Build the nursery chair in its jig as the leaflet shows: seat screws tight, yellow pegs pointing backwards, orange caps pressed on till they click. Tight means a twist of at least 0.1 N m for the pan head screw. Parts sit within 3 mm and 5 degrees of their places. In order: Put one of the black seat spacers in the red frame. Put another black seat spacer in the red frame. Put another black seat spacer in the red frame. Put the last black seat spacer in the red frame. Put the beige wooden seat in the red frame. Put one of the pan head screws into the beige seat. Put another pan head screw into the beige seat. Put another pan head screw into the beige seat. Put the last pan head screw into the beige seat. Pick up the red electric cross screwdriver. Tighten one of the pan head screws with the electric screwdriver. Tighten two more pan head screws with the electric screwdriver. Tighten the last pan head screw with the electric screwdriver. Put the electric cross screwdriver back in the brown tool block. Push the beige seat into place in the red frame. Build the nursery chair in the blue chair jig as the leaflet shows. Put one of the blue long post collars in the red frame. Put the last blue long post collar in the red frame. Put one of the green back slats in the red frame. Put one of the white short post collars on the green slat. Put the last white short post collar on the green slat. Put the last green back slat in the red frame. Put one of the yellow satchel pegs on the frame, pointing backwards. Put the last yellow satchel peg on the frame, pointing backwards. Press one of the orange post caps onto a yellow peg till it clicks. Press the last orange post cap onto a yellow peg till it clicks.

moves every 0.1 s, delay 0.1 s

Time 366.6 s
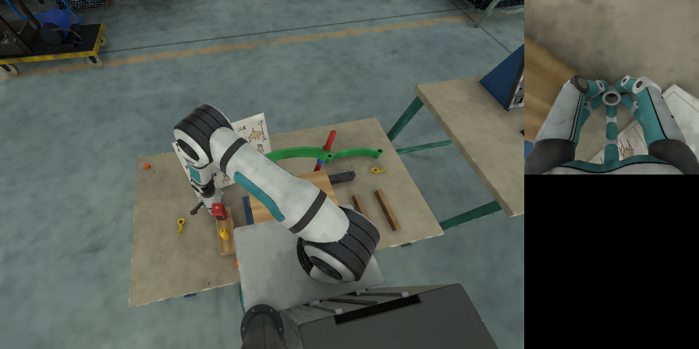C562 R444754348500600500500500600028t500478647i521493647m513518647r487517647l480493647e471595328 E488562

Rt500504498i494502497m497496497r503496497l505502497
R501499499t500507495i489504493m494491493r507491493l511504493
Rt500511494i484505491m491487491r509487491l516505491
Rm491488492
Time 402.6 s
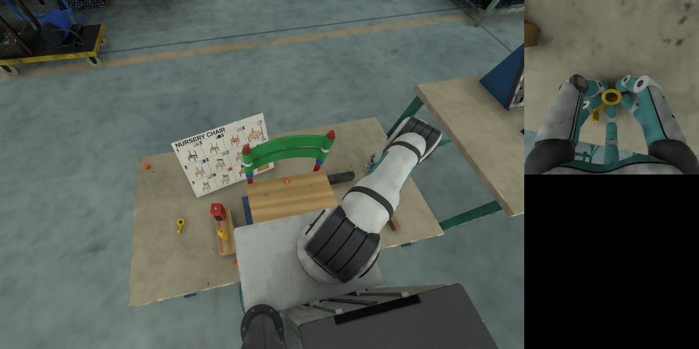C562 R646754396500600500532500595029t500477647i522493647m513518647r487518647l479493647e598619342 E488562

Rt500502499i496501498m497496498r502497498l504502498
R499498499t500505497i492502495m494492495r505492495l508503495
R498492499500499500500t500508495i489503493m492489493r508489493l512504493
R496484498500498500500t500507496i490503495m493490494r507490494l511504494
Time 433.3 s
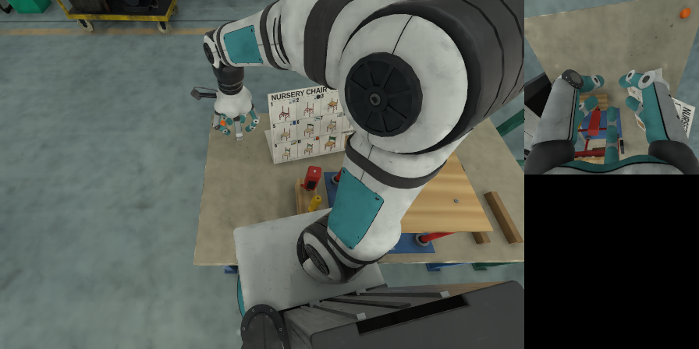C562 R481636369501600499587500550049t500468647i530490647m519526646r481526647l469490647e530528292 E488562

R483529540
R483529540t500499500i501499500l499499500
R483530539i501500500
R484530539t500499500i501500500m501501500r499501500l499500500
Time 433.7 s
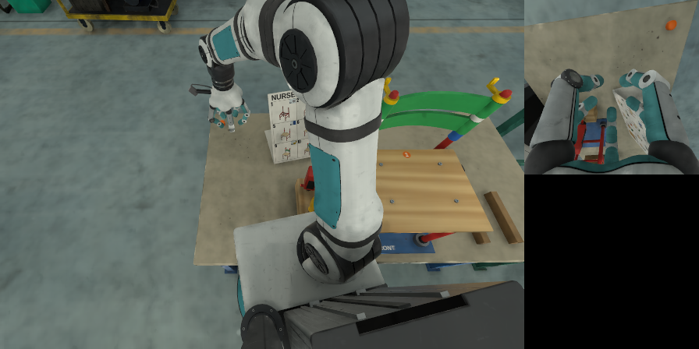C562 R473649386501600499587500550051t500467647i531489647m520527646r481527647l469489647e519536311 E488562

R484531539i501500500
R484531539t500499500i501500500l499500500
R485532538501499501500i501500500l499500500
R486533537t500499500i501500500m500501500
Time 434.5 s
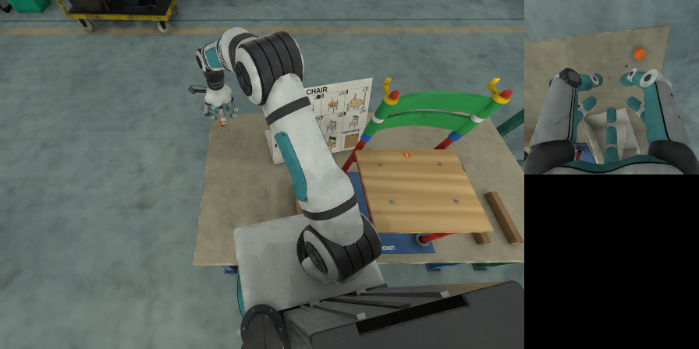C562 R459679419500600499586500550055t500465647i533489647m520529647r479528647l467489647e503568341 E488562

R489536532
R490533528
R492526521
R495518513
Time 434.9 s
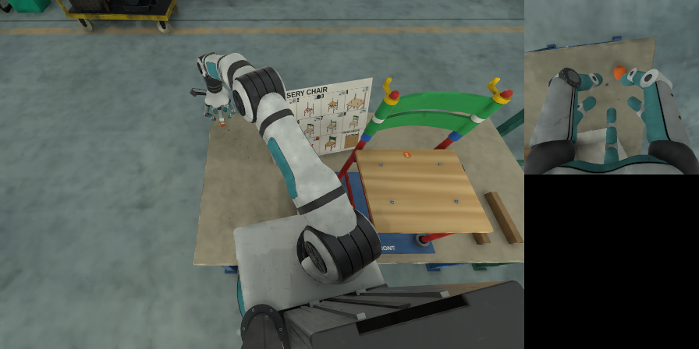C562 R454695433500600499586500550056t500464647i534489647m521529647r479529647l466489647e499592351 E488562

R498508505
hold
hold
hold
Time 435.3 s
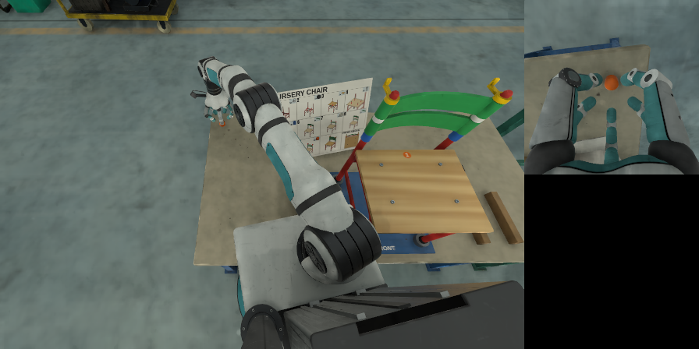C562 R453700437500600500586500550056t500464647i534489647m521529647r479529647l466489647e499601353 E488562

R501499499500499500500
hold
R500503500t500503500i497501500m498497500r502497500l503501500
R500510500t500505498i494502498m497496498r504495498l507502497
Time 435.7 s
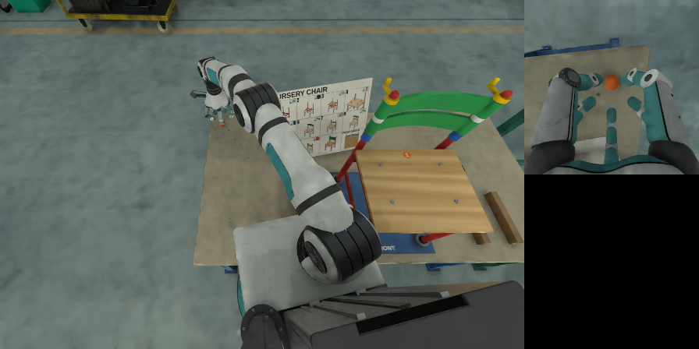C562 R452700437500600500586500551056t500464647i534489647m521529647r479529647l466489647e498602353 E488562

R500517499t500502500i499500500m499499500r501499500l502501500
R501520499t500503500i497501500m498498500r502497500l504501500
R501518499t500503501i497501501m498498501r502497501l503501501
R501513499t500505500i496501500m498497500r503496500l505501500
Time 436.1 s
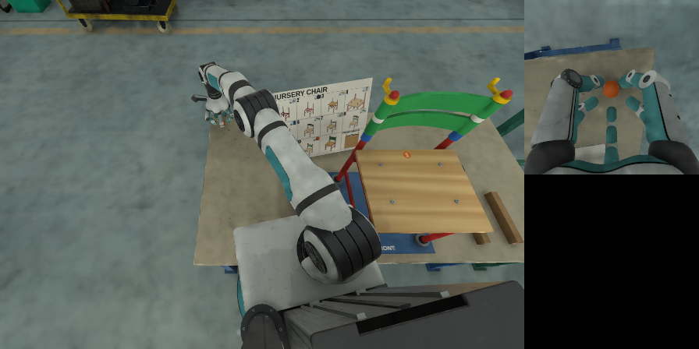C562 R452707437500600500586500551049t500468646i531490646m519527646r481526646l470490647e498608353 E488562

R501507499t500505500i495501500m497496500r503496500l504501500
Rt500502499i498501499m499498499r502498499l502501499
Rt500505498i492503497m495494497r505493497l508503497
Rt500501500i499500500m500499500r501499500l501501500
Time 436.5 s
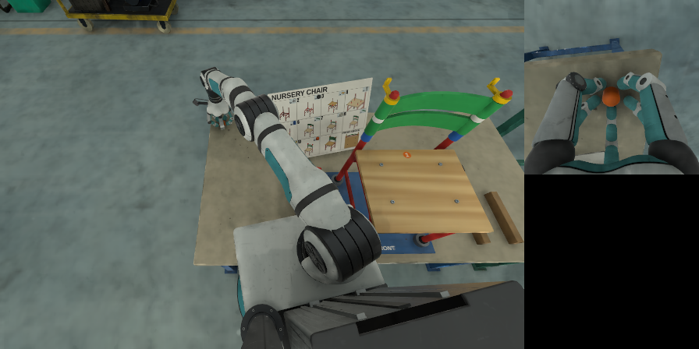C562 R452711437500600500586500551039t500473646i526491646m517523646r484522647l475492647e498611353 E488562

Rt500503501i497501501m499498501r502497501l503501501
Ri499500502m499499502l502500502
Rt500504501i497501501m498498501r502497501l504501501
Rt500505500i495502500m497496500r503496500l505502500
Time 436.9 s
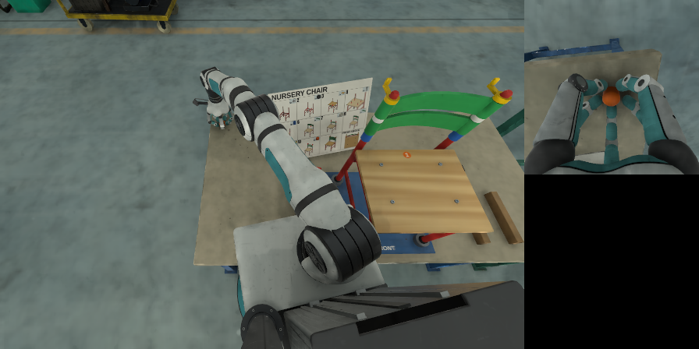C562 R452711437500600500586500551033t500476647i523493647m515521646r486519647l478493647e498611353 E488562

Rt500505500i495502500m497496500r503495500l506502500
Rt500506500i494502500m497496500r504495500l506502500
Rt500501500i499500499r501499499l501500499
Rt500506496i490503494m495493495r506492494l510503494
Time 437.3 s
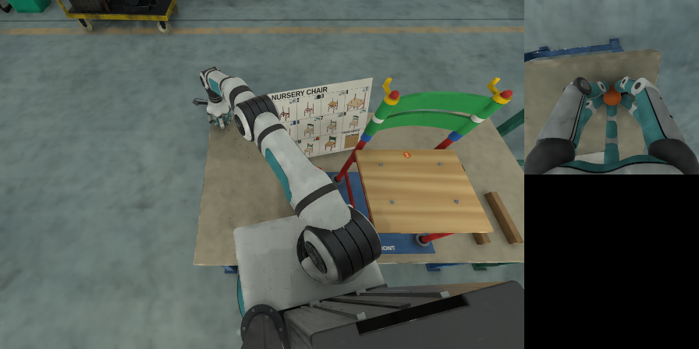C562 R452711437500600500586500551025t500480648i520494648m513518647r488516648l482494648e498611353 E488562

Rt500512493i483505490m490487491r511485489l517506489
Rt500516491i477507487m487482487r514481486l522507486
Ri478507487m488483488
hold
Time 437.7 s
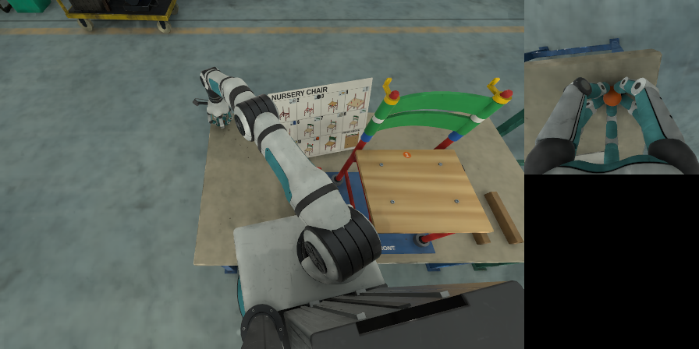C562 R452711437500600500586500551022t500482646i519494646m512516646r489515647l483495647e498611353 E488562

Rl521507487
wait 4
R501498498
hold
hold
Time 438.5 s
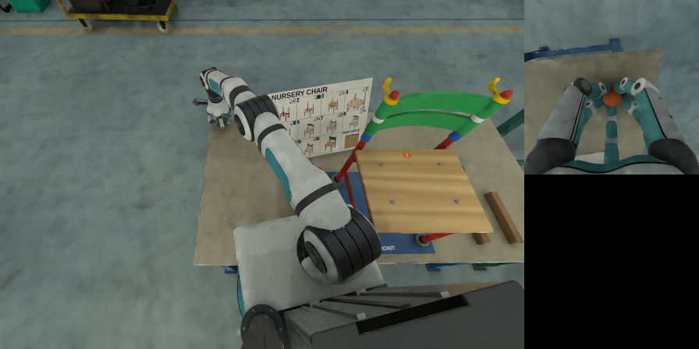C562 R452711437500600500586500551022t500482646i518494646m511516646r489515647l483494646e498611353 E488562

hold
R501492499
R501485497
R500476492
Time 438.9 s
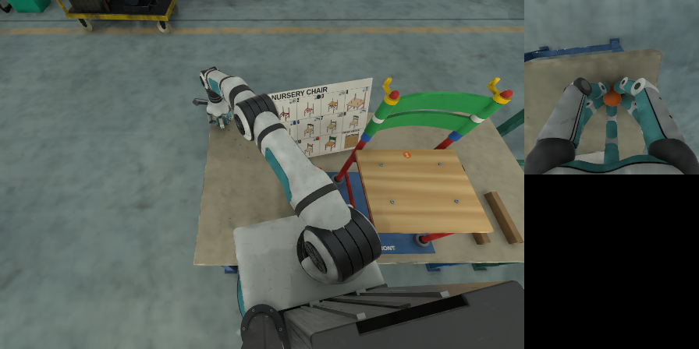C562 R452710437500600500586500551022t500482646i518494646m511516646r489515647l483494646e498610353 E488562

R500469487
R500460483
R499455480
R499452478
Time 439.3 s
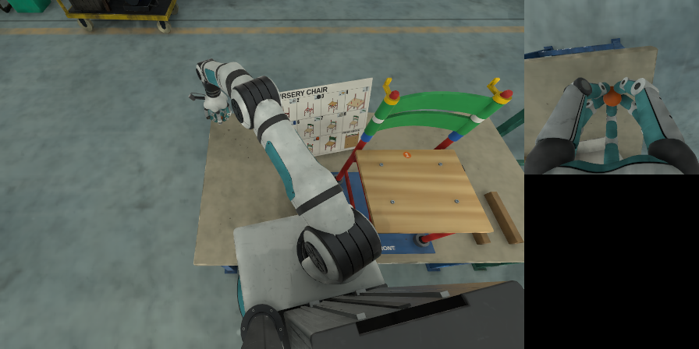C562 R452697432500600500586500551022t500482646i518494646m511516646r489515647l483494646e498593350 E488562

R499452478
R499453478
R499453478
R499453478
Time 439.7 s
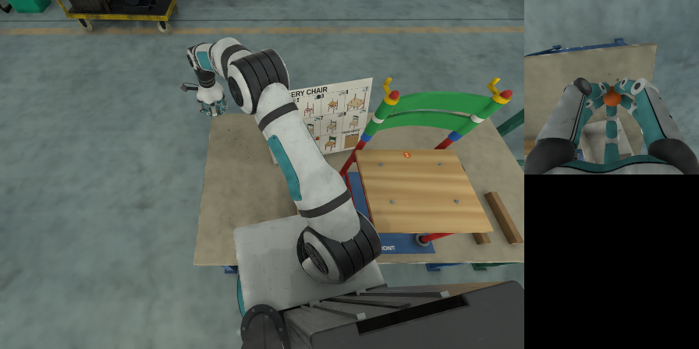C562 R451677423500600501586500551022t500482646i518494646m511516646r489515647l483494646e500573343 E488562

R499453477499501499500
R499453478
R499453478i479506487l520508487
R499453478
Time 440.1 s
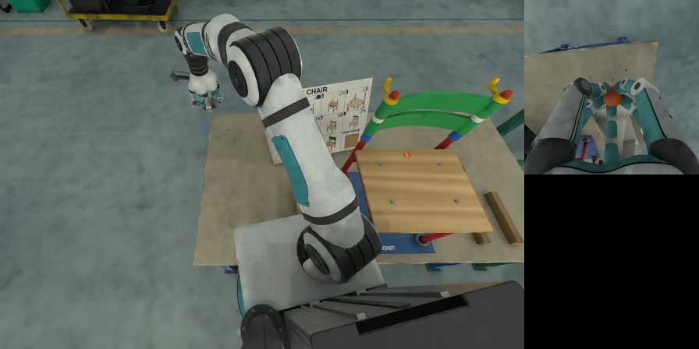C562 R450657414500600500586499551022t500482646i518494646m511516646r489515647l483494646e503559333 E488562

R499453478
R500456480
R500460481
R500469485
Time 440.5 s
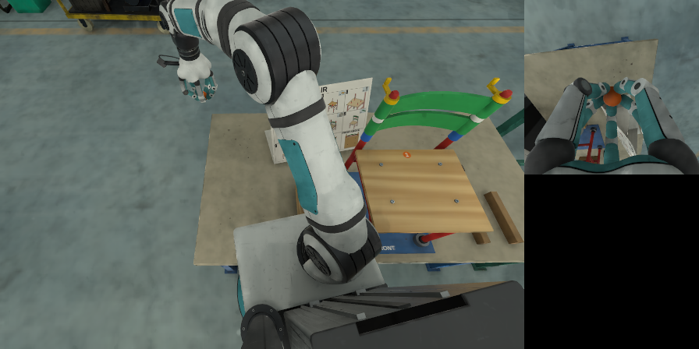C562 R449637405500600500586499551022t500482646i518494646m511516646r489515647l483495646e506549324 E488562

R500479490
R501490495
hold
hold
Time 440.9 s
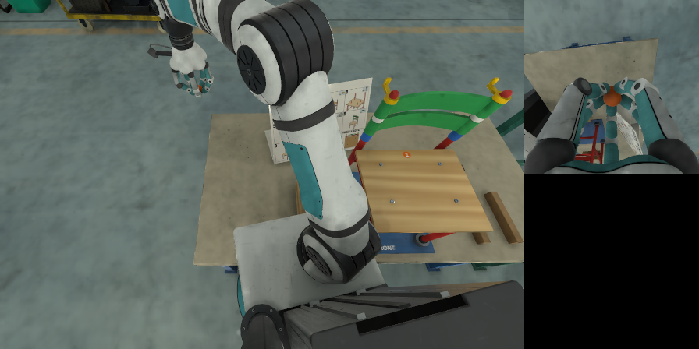C562 R449628400501600500586500551022t500482646i518494646m511516646r489515647l483495646e508545320 E488562

hold
hold
R501497499
R501493499e500495500
R501487499e500488500
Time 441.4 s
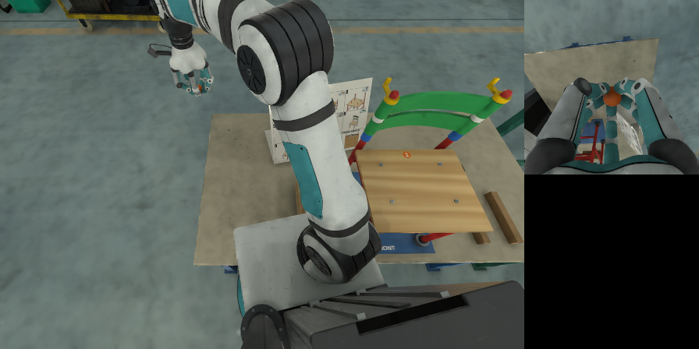C562 R449628400501600500586500551022t500482646i518494646m511516646r489515647l483495646e508545320 E488562

R501481499e500482500
R501477499e500480500
R501473500e500479500
R502473500e500479500
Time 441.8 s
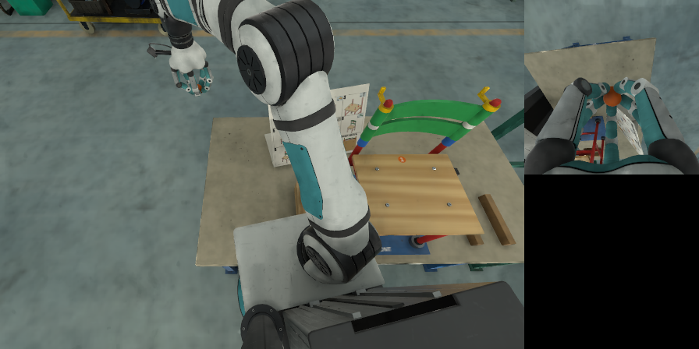C562 R448627400501600500586500551022t500482646i518494646m511516646r489515647l483495646e508546320 E488562

R502476499e500479500
R501479499e500479500
R501477499e500479500
R501477499e500479500
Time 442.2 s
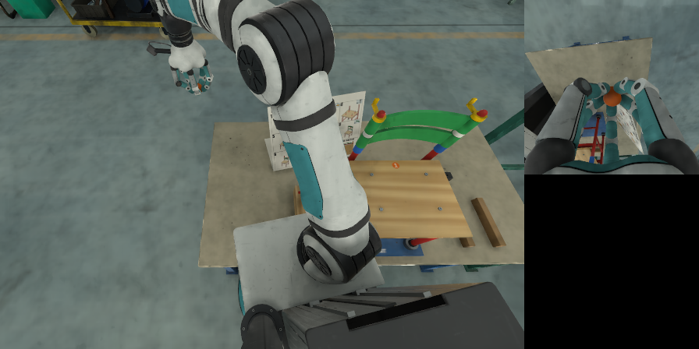C562 R448627400501600500586500551022t500482646i518494646m511516646r489515647l483495646e508546320 E488562

R501477499e500479500
R501478499e500479500
R502478499e500479500
R502477499e500479500
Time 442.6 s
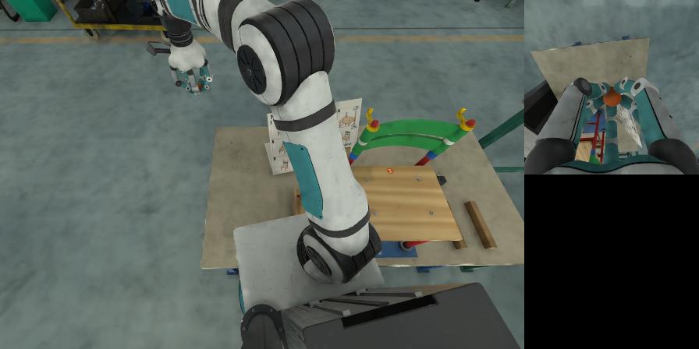C562 R448626400501600500586500551022t500482646i518494646m511516646r489515647l483495646e508546320 E488562

R501478500e500479500
R501477500e499479501
R501478499e500479500
R502481499e500479500
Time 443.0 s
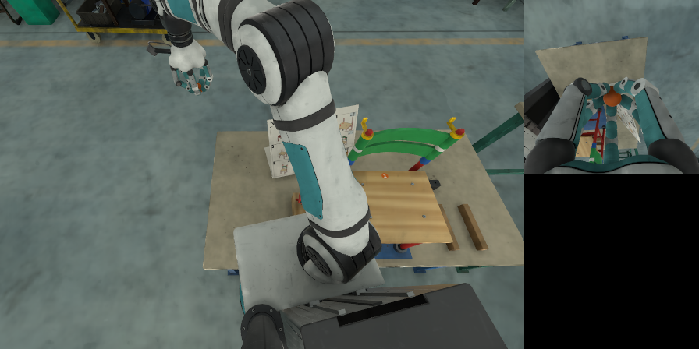C562 R448626400501600500586500551022t500482646i518494646m511516646r489515647l483495646e508546320 E488562

R502486499e499482501
R502492499
hold
hold
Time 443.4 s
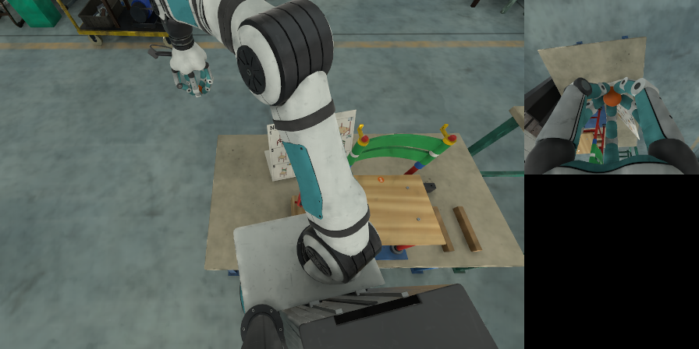C562 R449628400501600500586500551022t500482646i518494646m511516646r489515647l483495646e508545320 E488562

hold
hold
hold
B499498499
B495493498
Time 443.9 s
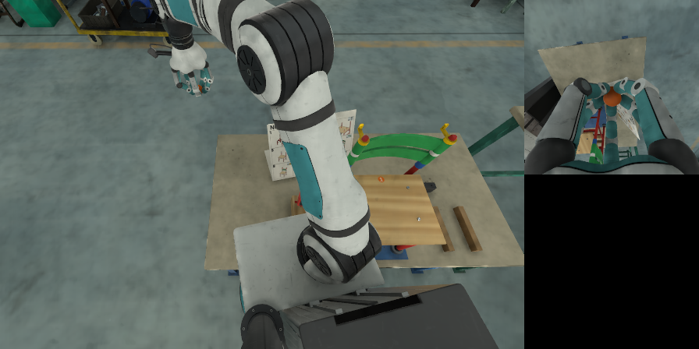C562 R449628400501600500586500551022t500482646i518494646m511516646r489515647l483495646e508545320 E488562

R502498499 B490487496
B485480494
R503497498501500501500 B480473492
B476467490
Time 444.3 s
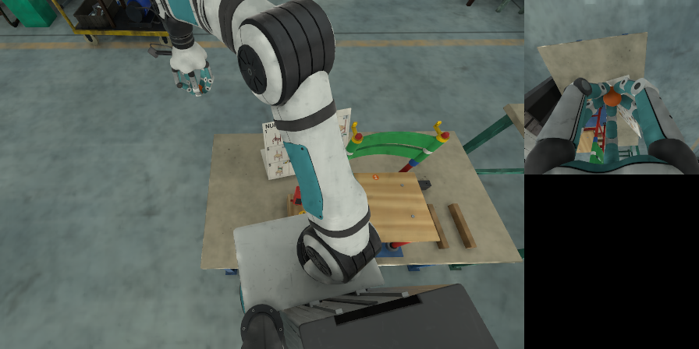C562 R449628400501600500586499550022t500482646i518494646m511516646r489515647l483495646e509545319 E488562

B472463488
Rt499515491i479506488m489482488l520507488 B468459487
B465454486
B463451485
